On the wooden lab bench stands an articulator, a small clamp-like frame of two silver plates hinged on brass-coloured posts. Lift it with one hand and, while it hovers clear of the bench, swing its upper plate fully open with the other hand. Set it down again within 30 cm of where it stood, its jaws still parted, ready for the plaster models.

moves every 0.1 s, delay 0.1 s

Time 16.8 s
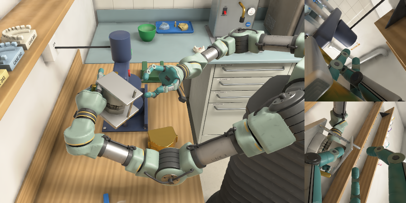C541 R502620412436482425535406493052t500466647i530517647m471517647e598622496 L457618424509479597402482505028t500466630i513487656m487495655e517656362

hold
Li499500500m493499501
Li499501500m493499501
Lm492500500
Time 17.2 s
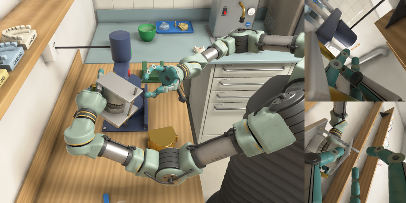C541 R502620412436482425535406493052t500466647i530517647m471517647e598622496 L457618424509479597402482505029t500466630i514486656m487493655e517656362

hold
Li498502499m491499501
R502498499 Li498502499m490499500
R498497496501499499500 Lm490498500
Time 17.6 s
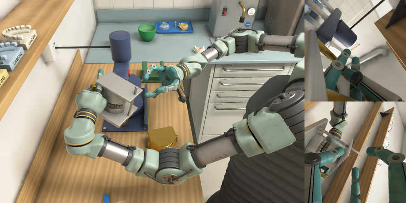C541 R502620412436482425535406493052t500466647i530517647m471517647e598622496 L457618424509479597402482505026t500466630i511488655m488494655e517656362

R494496492502498498500 Li502499500
R488494487503498497500 Li502498500m489499499
R485494484504498497500 Li503497501m487499501
R484495482504498497500 Lm491502501
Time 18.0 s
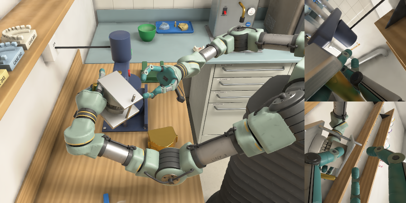C541 R499619410438485423533406492052t500466647i530517647m471517647e594616492 L457618424509479597402481505029t500466630i512489655m484490654e517656362

R485495482 Li501498500
R488496483 Li500498500m496504501
R490497485 Lm497504500
R492497487 Li500499500m498504500
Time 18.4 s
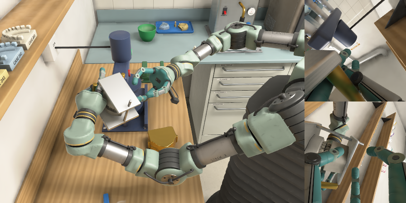C541 R493619404439489422531405489052t500466647i530517647m471517647e588612485 L457618424509479597402481505034t500466630i513488655m479489655e517656362

R494497489500500500500 Li500499500m499504500
Lm499504500
R501498496 Li499499500m500504500
Lm500504500
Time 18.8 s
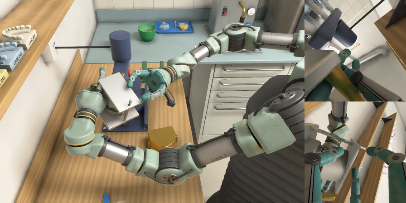C541 R490618400439489422531405489052t500466647i530517647m471517647e586612482 L457618424509479597402481505033t500466630i513487655m481491655e517656362

Li499500500m500504500
Lt500499499m500504500
hold
Rt500505500i495497500m504497500 Lt500500499m497502501
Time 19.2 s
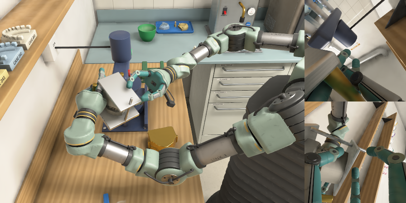C541 R490618400439489422530405489052t500466647i530517647m471517647e586612482 L457618424509479597402481505031t500466630i512487655m483492655e517656362

Lt500501500m498502501
Rt500505500m504497500 Lt500501501m500503500
Rt500505500i495497500m505498500
Rt500505500i495497500m505498500 Lm499502500
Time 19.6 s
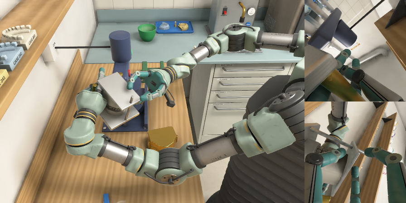C541 R490618400439489422530405489042t500471647i525514647m474514647e586612482 L457618424509479597402481505030t500467630i512488655m484492656e517656362

Rt500505500m505498500 Li501500500m499502500
Rt500505500i495497500m504497500 Lm498502500
Rt500505500i495497500m504497500 Lm499503500
Rt500505500i495497500m504497500
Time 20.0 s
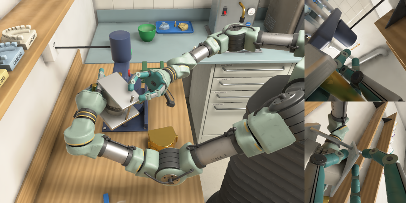C541 R490618400439489422530405489030t500478647i519511647m480512647e586612482 L457618424509479597402481505029t500467630i513488655m486493655e517656362

Rt500505500i495497500m505497500 Lm497501500
Rt500505500i495497500m505497500 Li500499500m497501500
Rt500505500i495497500m505497500 Lm497502500
Rt500499500i495497500m505497500 Li499500500m495501500
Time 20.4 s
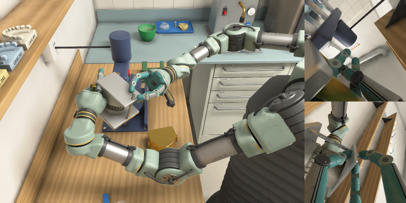C541 R490618400439489422530405489017t500483647i514508647m485508647e586612482 L457618424509479597402482505027t500467630i513488655m488494655e517656362

Rt500499500i495497500m505497500
Ri499500500m505497500
Ri501500499m505497500 Lm492499501
Rm505497500 Lm491498501
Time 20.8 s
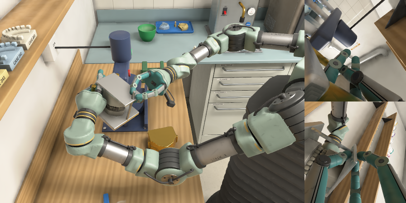C541 R490618400439489422530405489011t500483647i510507647m491505647e586612482 L457618424509479597402481505025t500467630i512487655m490495654e517656362

Rt500501499i498498499m502499499 Lm491498501
Rt500512494i484491491m514492490 Lm490498500
Rt500523487i472484479m526485477 Lm490498500
Rt500530480i467480468m533480466 Lm490498500
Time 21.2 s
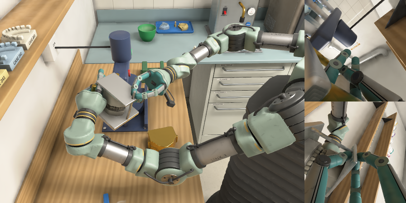C541 R490618400439489422530405489003t500485645i506504645m495504645e586612482 L457618424509479597402481505026t500467630i512488655m489494654e517656362

Rt500528481i468481469 Lm488497500
Rt500527482 Li501499501m490498500
Rm531480468 L502497499498501499500m488497501
Rm531480468 Lm488497502
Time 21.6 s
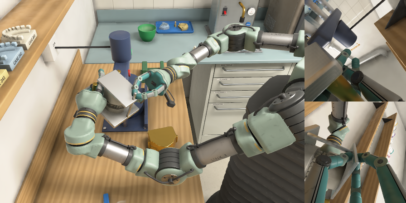C541 R490618400439489422530405489002t500487644i506504645m496504645e586612482 L457618424508480598402482505029t500467630i514487656m486493653e517656362

Li497501499m489497502
L503497500i496502499m492499502
hold
Li500499500
R504495500498500498500 Li499500500m494500502
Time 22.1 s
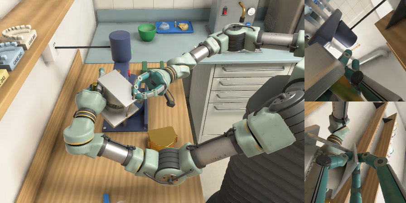C541 R490618400439489422530405489002t500487644i506504645m496504645e586611482 L457618424509480598402482505030t500467630i510489655m482490654e517656362

R504492499495499496500 L503496500
R505488499492499493500 L503496500500500500500i500499500
R505485498490499490500 L502496500i504497500
R506482499487499488500 L502496501501501501500i501500500
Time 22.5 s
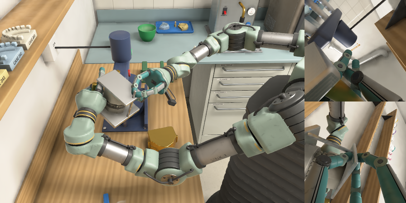C541 R490616400438488422524403496002t500486645i506504645m496504645e587610483 L457617424508480598402482505030t500467630i509489655m481490656e517656362

R506479499485498486500 L502496501501501501500i500501499m496501501
R505477500483498485500 L502495501502501502500i499501500
R504476501483498484500 L502495501502501502500i504498501m497502501
R503476502482498484500 L502495501502501502500i504497501m498503500
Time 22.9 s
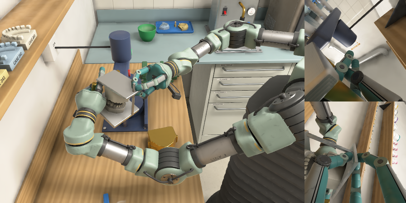C541 R491609400437485423506401514002t500487645i506504645m496504645e587608484 L457617424509478597402480505028t500467630i507491654m481489656e517656362

R502477503482498484500 L502495501502501502500m500504500
R501477504482498484500 L502495501503501503500i503498501
R500477505483498484500 L502494501503501503500m497503500
R499477506483498484500 L502494501503501503500m500504499
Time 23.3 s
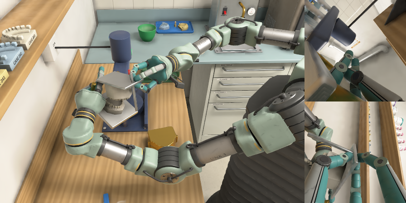C541 R490603402436482425487407533002t500486645i506504644m496504645e587605484 L456616425510475596403476504027t500467630i509490655m484491656e517655363

R499478507483498484500 L502494501503501503500i504497501m503506498
R498479508482498484500 L502495501503501504500i504497501m495501500
R497479509482498484500 L502495501503501504500i504498501
R496480510482498484500 L502495501503501504500i504498501m489497502
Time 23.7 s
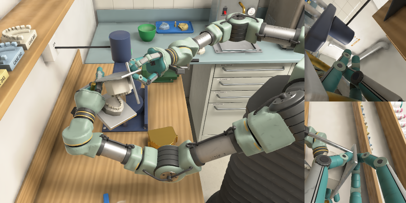C541 R488596405434480428469419550001t500486645i506504644m496504645e587601484 L456615425512471595404472503025t500467630i513487656m491496654e517655364

R495481511483498484500 L502495501503501504500i504498501m489497501
R494482511483498484500 L502495501504502504500m488496501
R493483512483499484500 L502494501504502503500
R492485513482499483500 L502494501504501504500m487497501
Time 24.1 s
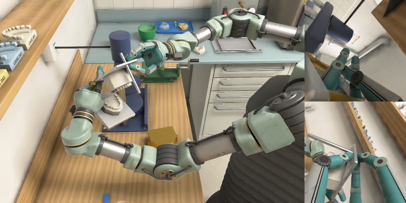C541 R485591408432479430454438563001t500486645i506504644m496504645e587596484 L456614425514467593405468503024t500467630i516486656m497495652e516654365

R491487514482499483500 L502493500503501504500m480496503
R491489515482499483500 L503493500503501504500m476495505
R490490515483499484500 L503493500503501503500m477496505
R490492515483499484500 L504493500503500503500m474495506
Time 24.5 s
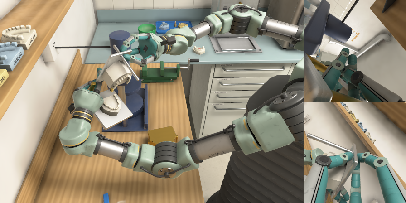C541 R481587413429479433443462573002t500486645i506504644m496504645e587592483 L456614425516464592407464502026t500467630i516486656m500492650e515653365

R489493516483499484500 L504493500503500503500m472496506
R489494516484499484500 L504493499503500503500m470496506
R489496515485499485500 L504493499502501503500m469497506
R490498514486499486500 L504492499502501503500m468499506
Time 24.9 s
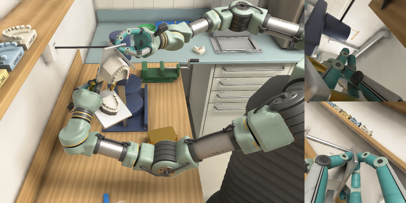C541 R476586417427480435436487576002t500486645i506503645m497504645e586589481 L456613426517462591408461501027t500466630i516486656m500491651e515652366

R491499513487500488500 L504492499502501503500m466499506
R492499514489501489500 L505492498503501503500m467500505
R493500514490501490500 Lm464499505
R494500514492501492500t500529482 L506491496504501503500m461499504
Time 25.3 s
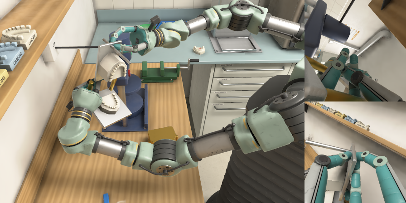C541 R473585419426481436434505575002t500485645i508501645m498503644e585587478 L455613427517462591408460501023t500466630i516486656m498496652e514651366

R495501513493502493500 Lm459497505
R497501512m528482470 Lm457496504
L507491495504502503500m454494505
Rt500530481
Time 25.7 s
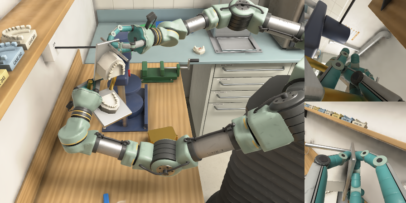C541 R472585421425481436434513574002t500484646i509500645m499503644e585586477 L455613427516463591408460500022t500466630i516486656m498499651e514652367

Lm453493505
hold
Rm527482471 Lm454494504
R500502509t500518491i479491485m517489486
R501502508501502500500t500502499i498499499m502499499
R502502507502502502500t500499500i501501500m499501500
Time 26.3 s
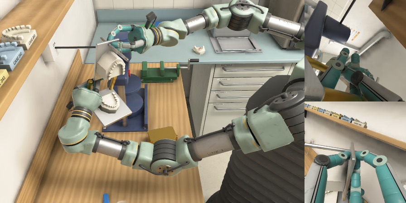C541 R472585421425481437434513574005t500480647i509498645m499501644e585586477 L455613427517462591408460500021t500466630i516486656m499500651e514652366

R504501505504502503500t500501499i502503500m498503500 Lm452493505
R508501504504502504500t500504497i502504500m498503500
R513502507504502504500t500502497i508507501m491506501 Lm452493505
R517504511504502504500t500494497i515512501m479511502
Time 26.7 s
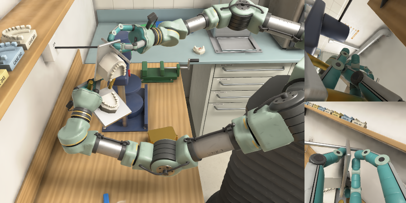C541 R473586422425481437435508575017t500470648i513502645m495505644e586587479 L456612426518460590409459500025t500466630i516486656m494496653e514652366

R521504516t500490497i517513501m477512502
R525504518503501503500t500491497i512511501m482509501 L504497498501501500500m459497501
R528505520503501503500t500496498 L501501497500500499500m462497499
R530505520504501504500 L499507495499498497500i498501499m467496498e500500501
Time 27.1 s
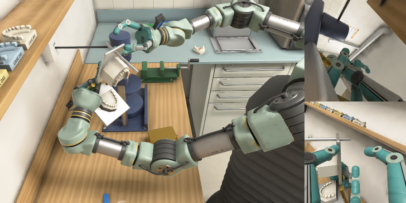C541 R480587428424480437436503577055t500458645i528516646m473516646e591589489 L456612426518459589409458499047t500466630i516486656m461492657e514652366

R531506518t500504501 L496512494497496495500m488498498
R530505519503500502500t500507501 L493516493497495493500i498505499m496503499
R529505520t500507501 L491520492496494492500m502500500
R528505520501499501500 L489525491495492490500i502502500m506499501
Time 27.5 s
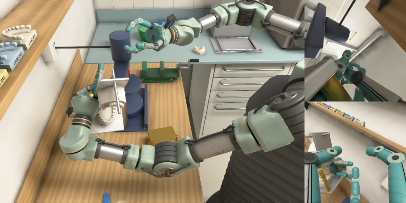C541 R489590434425481437436499577053t500464646i529516647m471517646e598591499 L453619423511459590407463495051t500466630i509488655m449492655e516654366

R526505518m499500500 L488529489494491489500i503501500m510499501
R525505517e516500516 L485534488493490487500i504501500m512499501
R523504515e515500514 L483537486493489487500i505500500m518501500
R522503515e515499513 L481541485493488485500i505500500m519502500
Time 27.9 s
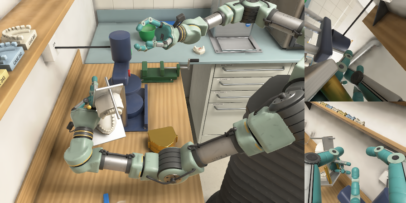C541 R496592441425480437436499576052t500466646i529516647m471517646e605591505 L447631419497463593404474486041t500466630i509490655m463490657e520659363

R520502514e515499512 L480543485492487485500i505499500m515505499
R519502513e512500510 L480544485492487484500i506498500m512503499
R517502511e511502509 L479544485492487484500i508496500m509500499
R516502510e510502508 L480544485492487484500i509495500m508499499
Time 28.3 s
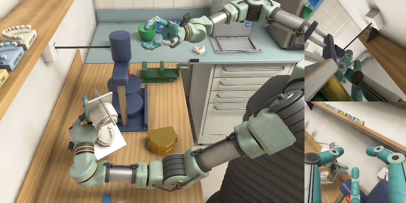C541 R502593445425480437436499577052t500466646i529516647m471517646e610592510 L439647414478470593404488473031t500466630i511490655m479492656e523663361

R515502508e508500506 L483544486490488484500i510495500m508499499
R512501507 L488542489487491485500i507496499m505499499
L494538492483494487500m504501499
L498533495481497489500i511497501m502502500
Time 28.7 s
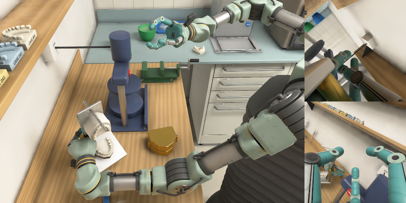C541 R505594448425480437435499576052t500466646i529516647m471517646e614592512 L433663410464485592407498463027t500466630i508487652m488490655e526666358

L501529496481499491500i515497503m500503500
L502527497481500491500i514498503m499503500e497496492
R503498500 L502523497482500492500i515498503m498503500
L503520497483500493500i512499503m497503501
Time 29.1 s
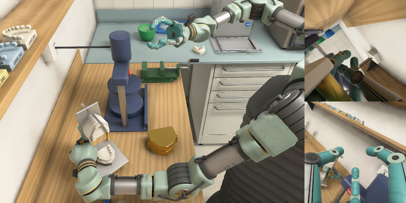C541 R505594448425481436435499576052t500466646i529516647m471517646e614592512 L433674409463506593407498463027t500466630i511487653m489492655e526666355

L503517497484500494500i514498503m496502501
L504514497485501494500i511499503m496503500
L503511496486501495500m494501501
L503510496486501495500m497502500
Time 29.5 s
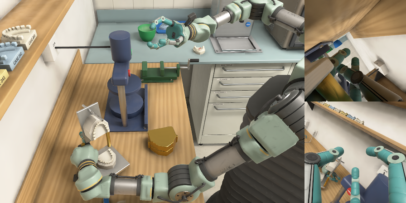C541 R505594448425481436435499576052t500466646i529516647m471517646e614592512 L433680408463520591407496463029t500466630i515488655m487493655e526666353

L503509496487500495500m497501500
L503508497489500495500i506497501m500501499
L503506498490500496500i505497501m498500500
L503506498491501496500i502497501m498499500
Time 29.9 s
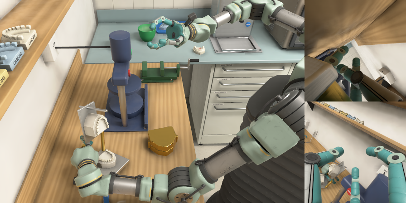C541 R505594448425480436435499576052t500466646i529516647m471517646e614592512 L434684407464531588407494464033t500466630i520486656m485494655e526666351

L503506498492501497500i502498501m499499500
L503506499493500497500
L502506500494500498500i502500501m500498501
L502504501495500498500i501502500
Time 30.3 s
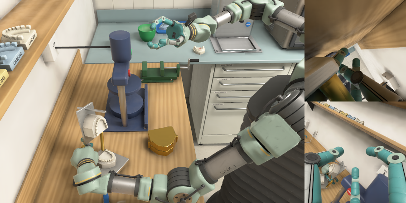C541 R505594448425480436435499576052t500466646i529516647m471517646e613592512 L434686406466539585406494465034t500466630i518484657m483493655e525664349

Li499504500m502499500
Li501503500m502500500
Li501502500m501500500
Li500501500
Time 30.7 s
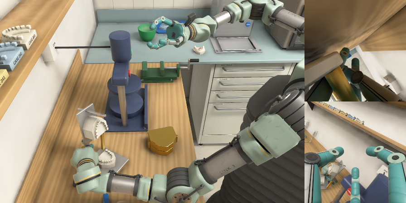C541 R505594448425481436435499576052t500466646i529516647m471517646e614592512 L434688406466541585406494466032t500466630i517487657m485491656e525664349

Li499501500m498499500
Li500499500m498500500
Lt500499499i499499500
Li500498500m499501500
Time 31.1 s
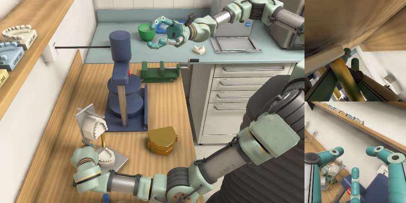C541 R505594448425480436435499576052t500466646i529516647m471517646e614592512 L434688406466541585406493466030t500467630i514489656m485491656e525664350

R503498498 Li499498500
Li499499499m499502500
hold
Li500499499
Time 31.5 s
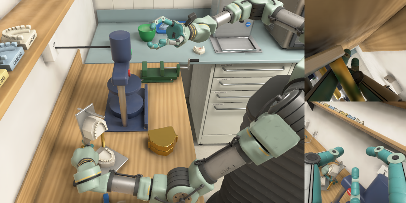C541 R505594448425480436435499576052t500466646i529516647m471517646e614592512 L434688406466541585406493465029t500466630i512488656m485492655e525664350

Li504498501
Li503498501m499501500
Lt500508507i500499500m500499500
Lt500518513i498501499m499500500
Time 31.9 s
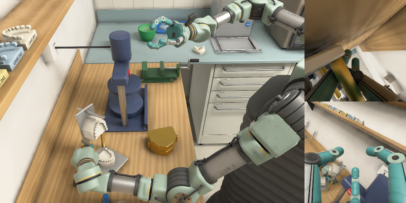C541 R505594448425480436435499576052t500466646i529516647m471517646e614592512 L434688406466541585406493465027t500468631i511488655m486492655e525664349

Lt500516511m499500500
Lt500516509i501500500
Lt500510504i502498501
Lt500511504m499500500
